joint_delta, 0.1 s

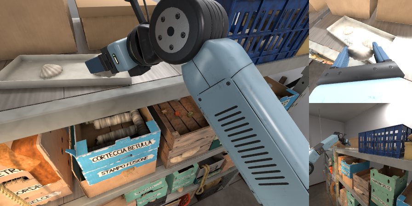R joints -53 5 10 51 11 63 167, 425 564 1664, 24 84 -48, 96 -26 3, 70. Camera 143 339 1836, 71 25 -66, 37 -93 4

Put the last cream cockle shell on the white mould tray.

R470590516381479535511496
